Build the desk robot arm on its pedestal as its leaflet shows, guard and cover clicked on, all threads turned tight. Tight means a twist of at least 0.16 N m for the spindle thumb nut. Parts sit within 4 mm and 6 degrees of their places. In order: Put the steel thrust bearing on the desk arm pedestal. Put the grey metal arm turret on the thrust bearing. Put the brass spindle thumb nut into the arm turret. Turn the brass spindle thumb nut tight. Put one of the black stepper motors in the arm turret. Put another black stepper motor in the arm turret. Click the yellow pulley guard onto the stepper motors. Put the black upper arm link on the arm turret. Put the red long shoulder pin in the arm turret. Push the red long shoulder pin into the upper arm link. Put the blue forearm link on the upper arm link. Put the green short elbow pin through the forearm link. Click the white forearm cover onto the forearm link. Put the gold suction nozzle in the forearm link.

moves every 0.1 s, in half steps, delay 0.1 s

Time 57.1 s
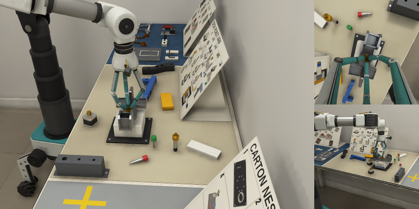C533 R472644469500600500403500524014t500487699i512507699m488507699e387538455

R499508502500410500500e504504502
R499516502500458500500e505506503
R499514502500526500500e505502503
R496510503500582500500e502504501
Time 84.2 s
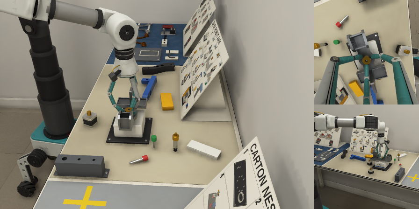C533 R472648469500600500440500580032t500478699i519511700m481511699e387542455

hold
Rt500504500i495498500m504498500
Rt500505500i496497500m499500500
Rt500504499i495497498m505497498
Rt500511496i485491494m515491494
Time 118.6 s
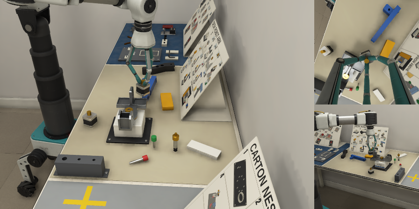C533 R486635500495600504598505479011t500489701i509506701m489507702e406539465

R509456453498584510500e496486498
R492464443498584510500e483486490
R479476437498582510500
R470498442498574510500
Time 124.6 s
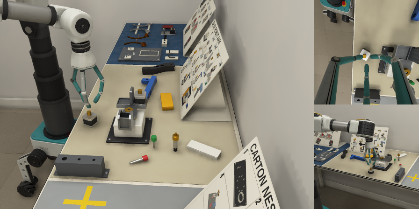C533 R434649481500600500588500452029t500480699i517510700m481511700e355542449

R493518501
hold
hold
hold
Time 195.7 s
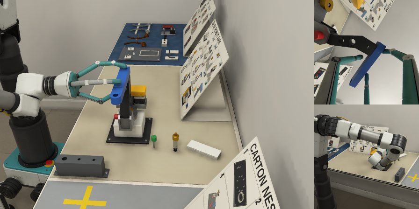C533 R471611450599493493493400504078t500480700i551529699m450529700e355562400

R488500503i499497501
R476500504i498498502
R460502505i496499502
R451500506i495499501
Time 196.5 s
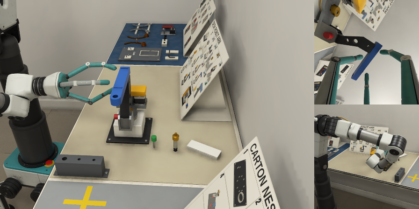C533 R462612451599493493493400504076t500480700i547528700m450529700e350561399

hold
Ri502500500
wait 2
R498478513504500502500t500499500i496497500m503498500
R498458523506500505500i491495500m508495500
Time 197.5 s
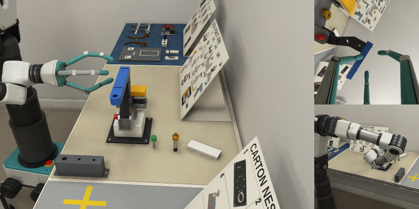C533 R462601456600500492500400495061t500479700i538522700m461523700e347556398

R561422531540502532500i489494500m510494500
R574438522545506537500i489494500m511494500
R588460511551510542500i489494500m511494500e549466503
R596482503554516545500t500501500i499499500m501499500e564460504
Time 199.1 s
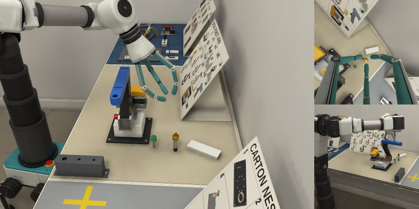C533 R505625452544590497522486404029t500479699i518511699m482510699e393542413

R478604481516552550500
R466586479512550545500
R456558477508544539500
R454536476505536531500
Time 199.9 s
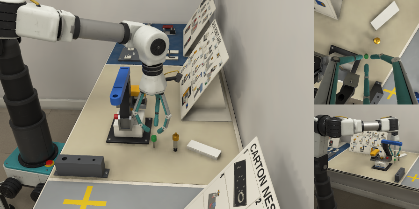C533 R494651445500600500477500403029t500479699i518511699m482510699e408551427

hold
hold
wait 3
R497510505501508498500
R497524505503514499500
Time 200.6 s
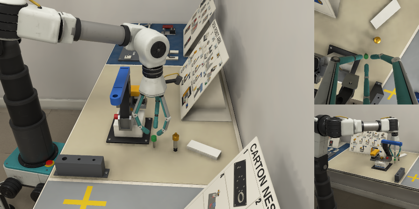C533 R494652445500600499477499403029t500479699i518511699m482510699e408551427

R497538505502514501500
R498538504500508500500
R498530504
R497518501
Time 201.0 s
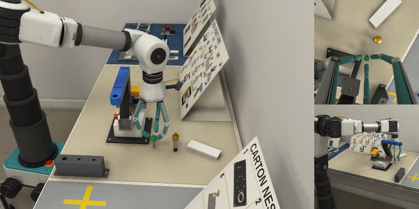C533 R494657445500600500471500404029t500479699i518511699m482510699e408554429

hold
R496502503
hold
hold
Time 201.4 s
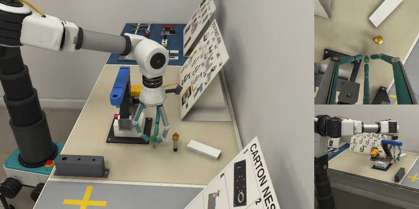C533 R494660445500600500471500404029t500479699i518511699m482510699e408556429

hold
Rt500504501i497498501m504498501
hold
Rt500505501i496497501m504498501
Rt500506500i495497500m505497500
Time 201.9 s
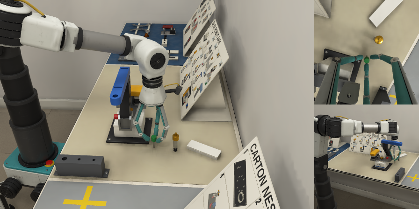C533 R494660445500600500471500404022t500483700i515509700m485508700e408556429

Rt500506499i495497499m505497499
hold
Rt500505499i495497499m505497499
Rt500506498i494496499m507496498
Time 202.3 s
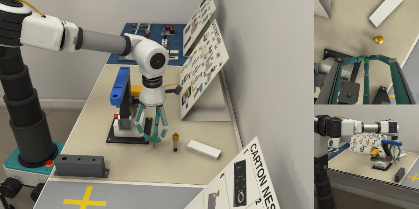C533 R494660445500600500471500404015t500487700i512507700m488507700e408556429

Rt500508497m508496498
Rt500508497i493495498m509496497
Rt500508497i492494497
Rm508494497
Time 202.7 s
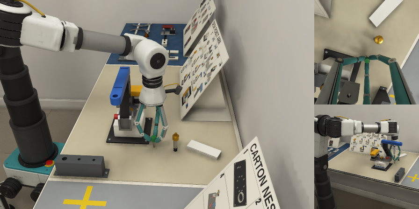C533 R494660445500600500471500404014t500489699i512507701m489508700e408556429

hold
hold
R499482502e504488502
R501466503
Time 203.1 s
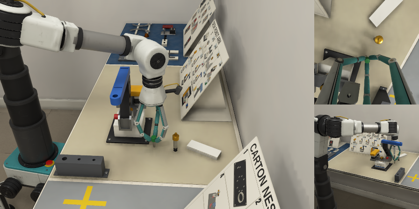C533 R494660445500600500471500404014t500489699i512507701m488508700e408555429

R507454508
R517452515
R538456527
R557456538
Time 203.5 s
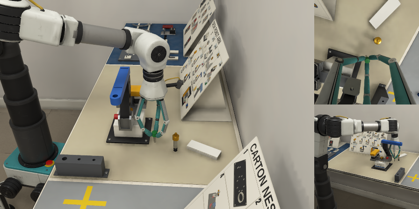C533 R495654446500600500471500404014t500489699i512507701m488508700e409552429

R575458551
R580460556
R568468548
R547476536
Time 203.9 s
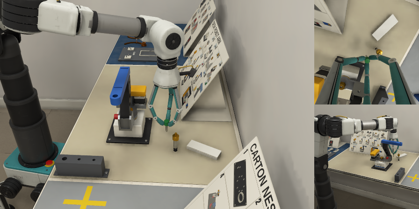C533 R507648453500600500471500404014t500489699i512507701m488508700e418551440

R524486520
hold
hold
hold
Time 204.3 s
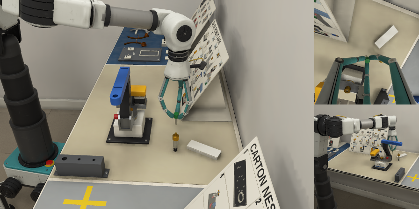C533 R513645457500600500471500404014t500489699i512507701m488508700e423551449

hold
B497496500
B489487500
B479476500
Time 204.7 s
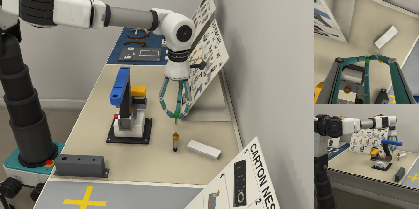C533 R513645457500600500471500404014t500489699i512507701m488508700e422551449

B473469501
B474470501
B482480500
hold
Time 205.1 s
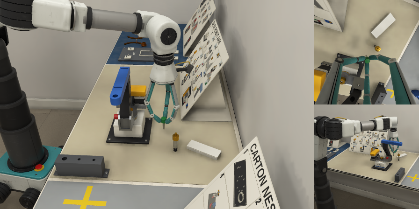C533 R501645448500600500471500404014t500489699i512507701m488508700e410551440

hold
hold
hold
hold
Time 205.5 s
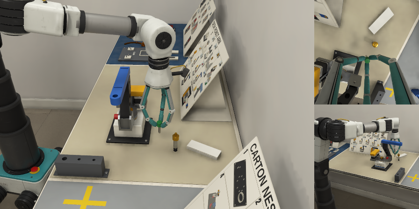C533 R499645448500600500471500404014t500489699i512507701m488508700e409551440

hold
hold
hold
hold
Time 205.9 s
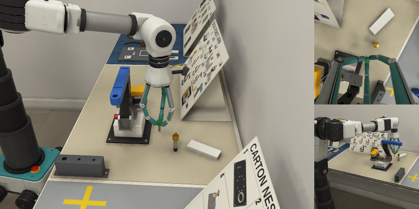C533 R499645447500600500471500404014t500489699i512507701m488508700e408551439

hold
R496482514499494493500
R493466528500486487500
R491442547498474477500
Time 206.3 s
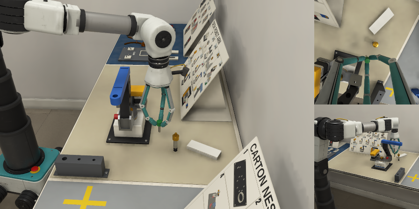C533 R499644448502600500472500404014t500489699i512507701m488508700e407550435

R490428564496466471500
R493414581493458463500
R491410589488454459500e463460443
R489404592486450456500e459460445
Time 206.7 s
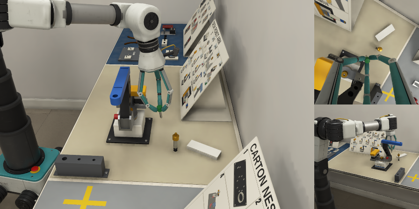C533 R499632458520598499492500400014t500489699i512507701m488508700e400544424

R485402592481448451500e461464451
R479402585477446449500
R475404577471446449500
R469408565467448449500
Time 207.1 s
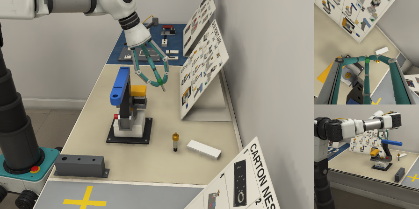C533 R499616473547588497521486403014t500489699i512507701m488508700e394538416

R464412552463450447500
R458420538459454447500e459500461
R452426526456458448500e455502459
R447432515451460448500e454508461
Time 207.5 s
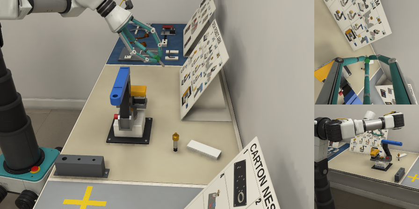C533 R495600480572569497538456419014t500489699i512507701m488508700e387537410

R441438503448464447500e451512459
R434448486445468447500
R426456474443474447500
R418470459443478448500
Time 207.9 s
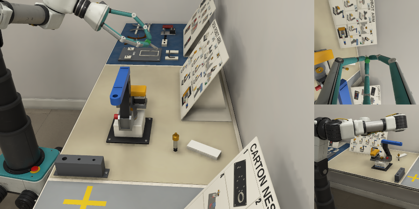C533 R486589480590543497534424445014t500489699i512507701m488508700e379540403

R411484449441482448500
R408504441442488450500e401560451
R409524439447492453500e394572457
R413546441451496459500e400576468
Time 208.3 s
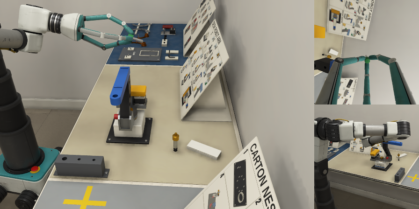C533 R474584472598517496516405474014t500489699i512507701m488508700e368546397

R417568445457498464500e409572477
R427586459468500474500e430568489
R436602472480500482500e456560499
R451606488e482554509
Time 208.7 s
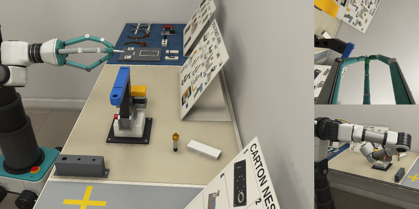C533 R459595462600494496494400500014t500489699i512507701m488508700e352562393

R464602501e501548516
R478588509e513544519
R489570515e517538519
R506544512
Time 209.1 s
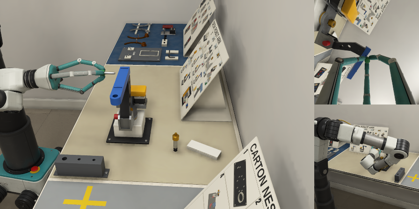C533 R453612461600491496491400503014t500489699i512507701m488508700e353570396

R517520506
hold
R508498502
hold
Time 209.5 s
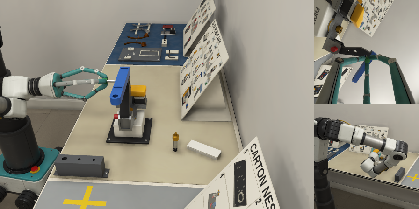C533 R455616462600491496491400503014t500489699i512507701m488508700e355572397

hold
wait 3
R500498500501500498500
R501500498504500495500
R504500497
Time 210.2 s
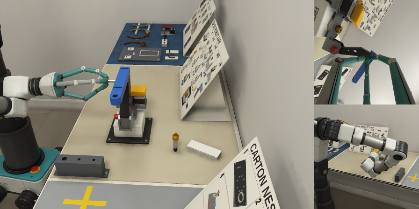C533 R455616462600491496491400503014t500489699i512507701m488508700e355571397

R504498500
R509498500
R510498502
R513498502
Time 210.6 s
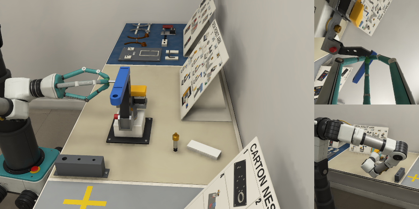C533 R456616461599489496489401501014t500489699i512507701m488508700e356572398

R513498502
hold
hold
hold
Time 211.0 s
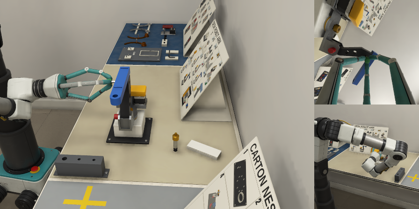C533 R458616461599489496489401501014t500489699i512507701m488508700e356572398

R498496504
hold
hold
hold
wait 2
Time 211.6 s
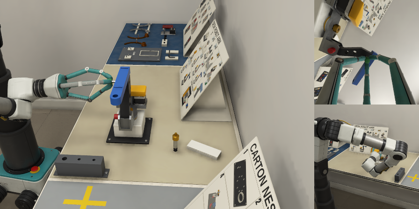C533 R458616461599489496489401501014t500489699i512507701m488508700e357572398

R506498501
R515498501
R521498501500498500500
R523496502e511490501
R521496501
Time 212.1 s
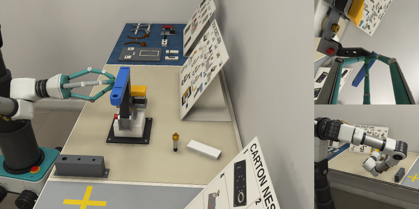C533 R462616461599489497489401501014t500489699i512507701m488508700e358572398

R521496501
R515498501
hold
hold
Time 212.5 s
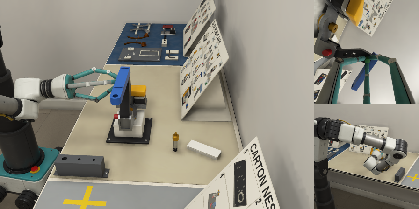C533 R465616460599489497489401501014t500489699i512507701m488508700e360571399

hold
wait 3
Rt500497499i504502500m496502500
Ri503502499m497502499
Rt500497499i503502499m497502499
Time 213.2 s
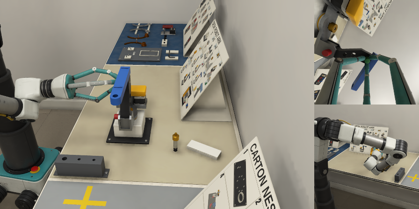C533 R465616460599490497490401501018t500487698i514508700m486509700e360571399

Rt500495500i505503500m495503500
Rt500496501i504502501m496502501
hold
Ri501500500m499500500
